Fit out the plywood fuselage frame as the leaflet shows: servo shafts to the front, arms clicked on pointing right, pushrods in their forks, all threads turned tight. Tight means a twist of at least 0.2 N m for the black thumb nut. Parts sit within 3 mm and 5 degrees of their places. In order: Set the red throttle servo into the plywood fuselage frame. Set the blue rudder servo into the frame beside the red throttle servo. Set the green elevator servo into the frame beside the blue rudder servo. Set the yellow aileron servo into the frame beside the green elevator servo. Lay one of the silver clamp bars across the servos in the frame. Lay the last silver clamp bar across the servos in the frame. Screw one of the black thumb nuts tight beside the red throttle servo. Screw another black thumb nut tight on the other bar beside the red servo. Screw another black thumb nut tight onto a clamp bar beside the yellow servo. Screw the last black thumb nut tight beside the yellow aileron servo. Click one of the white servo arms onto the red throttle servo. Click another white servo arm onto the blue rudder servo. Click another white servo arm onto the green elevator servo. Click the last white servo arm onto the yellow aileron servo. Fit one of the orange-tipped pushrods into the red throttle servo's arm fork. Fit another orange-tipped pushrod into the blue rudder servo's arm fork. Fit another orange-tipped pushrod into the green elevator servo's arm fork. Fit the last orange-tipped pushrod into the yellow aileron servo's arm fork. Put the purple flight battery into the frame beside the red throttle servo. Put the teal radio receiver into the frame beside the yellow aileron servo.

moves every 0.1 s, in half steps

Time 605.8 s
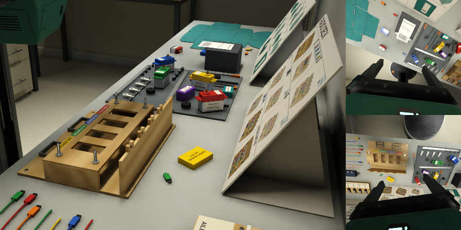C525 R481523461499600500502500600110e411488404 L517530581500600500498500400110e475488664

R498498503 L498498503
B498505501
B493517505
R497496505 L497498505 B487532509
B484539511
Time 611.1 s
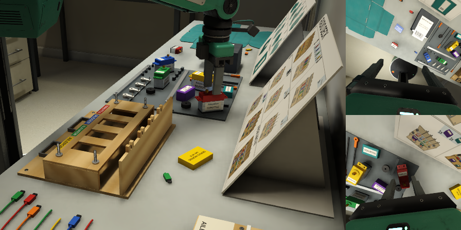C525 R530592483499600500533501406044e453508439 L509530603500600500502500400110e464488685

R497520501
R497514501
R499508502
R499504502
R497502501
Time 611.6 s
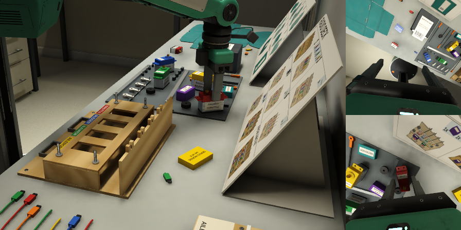C525 R530596483499600500533500406044e453509439 L509530603500600500502500400110e464488685

R497500501
R497498501500500500460
R498496503500500500460
R498496503500500500464
hold
R497498501
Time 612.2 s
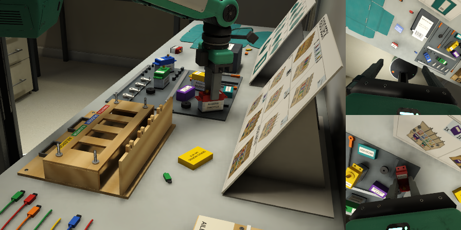C525 R529596483499600500533501406028e453510439 L509530603500600500502500400110e464488685

hold
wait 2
R497482501e503486507
R494466499500502500500e496484500
R480440490498506499500e480478487
R460426480500512500500e459478472
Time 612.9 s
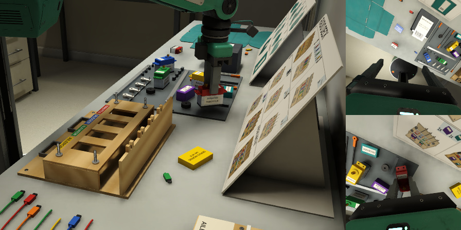C525 R528590482499600500532500405028e451506438 L510530603499600500502500400110e464488685

R433424463500522500500e433494452
R410432452500530500500e411510438
R394448439500534500500
R388462438499536502500
R383478437499538502500
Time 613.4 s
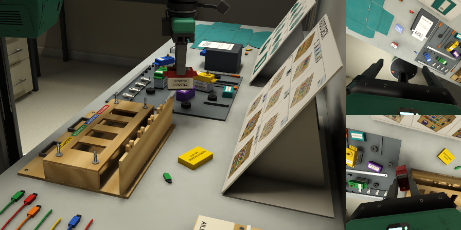C525 R505575469500600500506500400028e426509422 L509530603500600500501500400110e464488685

R385490438499538502500
R390504439501536503500
R400516445502534501500
R423530457500526500500
R450538474499516502500
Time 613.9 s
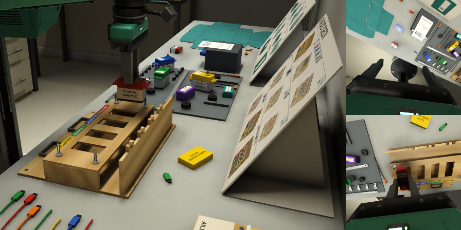C525 R480577454500600501476501403028e396525413 L509530603500600500502500400110e465488685

R477538488499508502500
R492530497
R497514501
hold
hold
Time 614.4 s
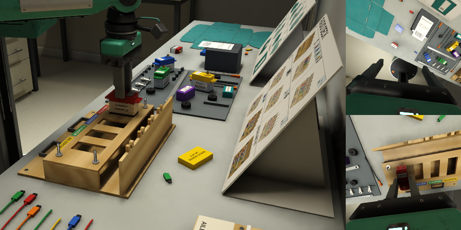C525 R477584452500600500473500404028e393528412 L510530603499600500502500400110e465488685

R496492502
R496486502
R498488503501500503500
R498494503
R497498501499502502500
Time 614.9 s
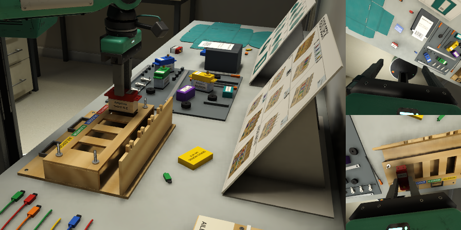C525 R476582453498600501473500404028e394528412 L509530603500600500501500400110e465488685

R497498501
hold
hold
R498498503
R499502502499498502500
R499504502
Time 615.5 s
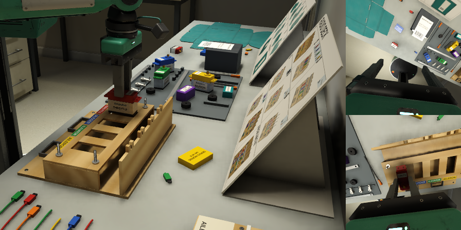C525 R476583453497600500473499404028e394527412 L509530603500600500502500400110e465488685

R499504502500500500500
R499504502
R497506501
R497506501
R497506501
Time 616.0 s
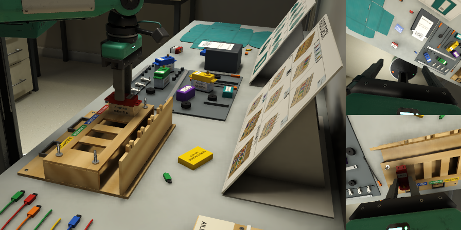C525 R476585453498600501473500404028e394528412 L509530603500600500502500400110e465488685

hold
hold
hold
R497506501
R497516501
R497522501
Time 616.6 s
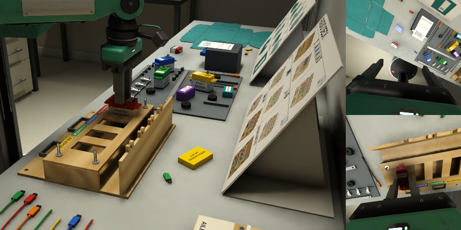C525 R476588453498600501473500404028e394528412 L509530603500600500502500400110e465488685

R499522502
R497518501
R497510501
R497504501
R499502502
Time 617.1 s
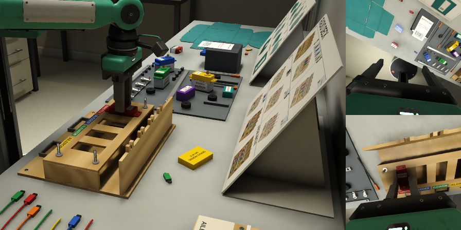C525 R476592453498600501473500404028e394528412 L509530603500600500502500400110e465488685

hold
R497500501500500500510
hold
hold
hold
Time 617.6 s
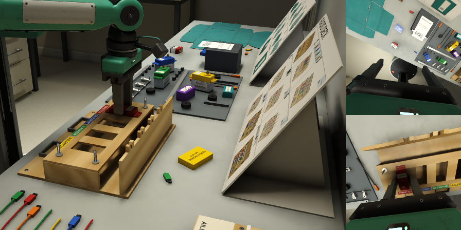C525 R476593452498600501472500404038e394528412 L509530603500600500502500400110e465488685

hold
hold
R499482502
R500466507500498500500
R504456528500492500500
R508456556500486500500
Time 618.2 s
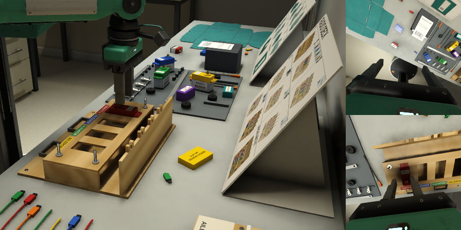C525 R477586456498600501476500403038e396527412 L509530603500600500502500400110e465488685

R514462591500476500500
R520470616500468500506e594446518
R523478630500464500500e610438528
R526484633501462498500e619436543
R526488633501462498500
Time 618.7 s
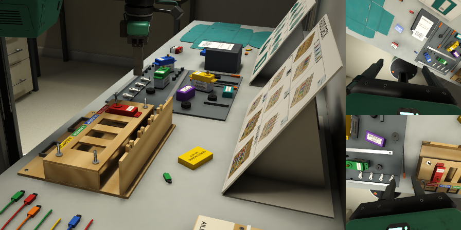C525 R483580487498600500506500400044e419514418 L510530603499600500502500400110e465488685

R526490636501462498500
R526494636500462500500
R526498636503460499500e621460586
R528502637503460499500
R527506634501462498500
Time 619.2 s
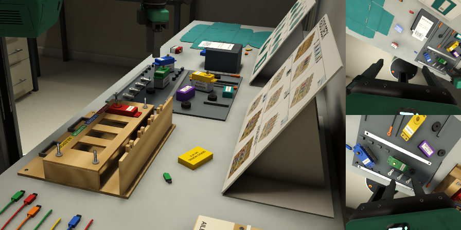C525 R491580522498600499540500409044e450502439 L509530603500600500502500400110e465488684

R527510634501462498500e601488607
R525516631501464498500
R521522614501468498500
R518528593501474498500
R511526558503484499500
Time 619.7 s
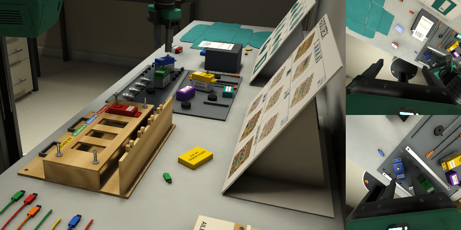C525 R497586551499600499565500424044e472502465 L510530604500600500502500400110e465488685

R504524531503492499500
R501514510501496498500
hold
hold
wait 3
R499500497
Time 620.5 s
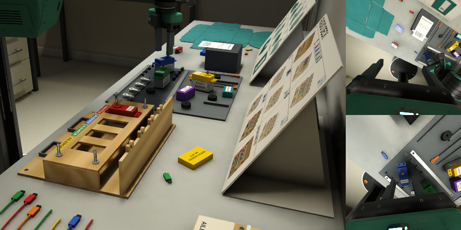C525 R497588554499600499566500425044e475504469 L509530604500600500502500400110e464488685

hold
hold
hold
R500506500501500498500
R502514501503502499500
R502520501
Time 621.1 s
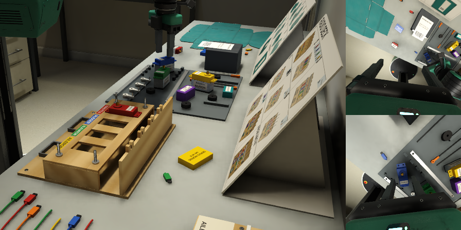C525 R498590554500600500566500425044e475506469 L509530604500600500502500400110e464488685

R500522500
R497520501e505506508
R497514501
R500508500
R498506499
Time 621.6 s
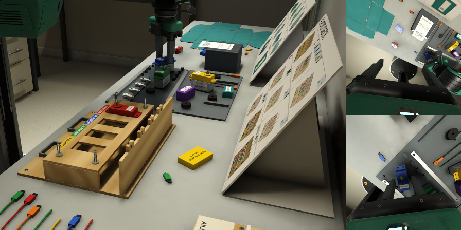C525 R498595554500600500566501425044e476507470 L509530604500600500502500400110e464488685

hold
hold
R500498500500500500460
R500498500500500500460
R497498501500500500460
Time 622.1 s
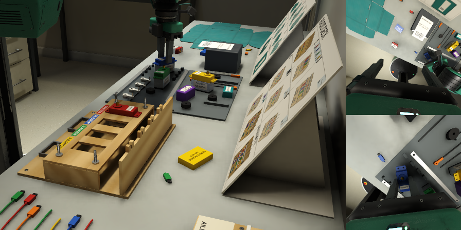C525 R498595554499600500566501425028e476508470 L509530604500600500502500400110e464488685

R497498501500500500472
hold
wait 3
R498482499
R497466498498498499500
R495446485498492499500
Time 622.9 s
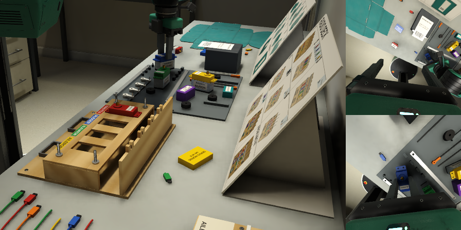C525 R498591553500600500567500426028e475506469 L510530604499600500502500400110e464488685

R491436469500484500500
R484436434500466500500
R478446402500448500500
R473458380500436500500e421500392
R469466371500432500500e407508391
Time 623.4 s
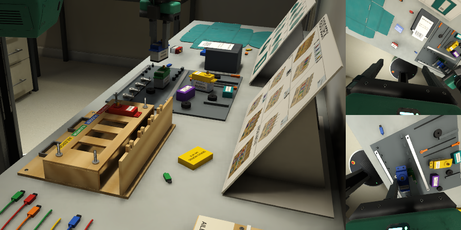C525 R493577531500600501591500459028e461502450 L509530603500600500501500400110e464488685

R469476368500430500500e398518395
R468482365499428502500e395530404
R468486365497426501500e389534413
R467490367498428499500e385540424
R468494365500428500500e379546433
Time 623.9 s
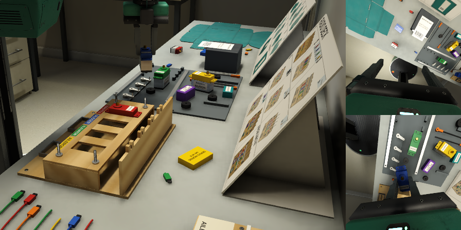C525 R485574496500600501597500522028e432510424 L509530603500600500502500400110e465488685

R468496365499428502500e382552444
R466500364497428501500e385550457
R468502365497428501500
R470504366498426499500
R472506367498428499500
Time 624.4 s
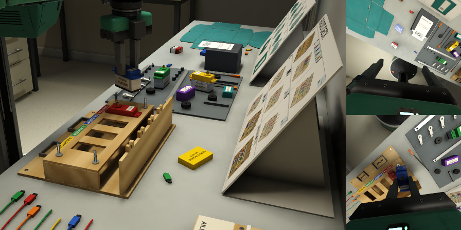C525 R477575461500600501563499578028e401524413 L509530603500600500502500400110e465488685

R473512375497434501500
R476516391497442501500
R483522421497458501500
R488528450498474499500
R495532478498488499500
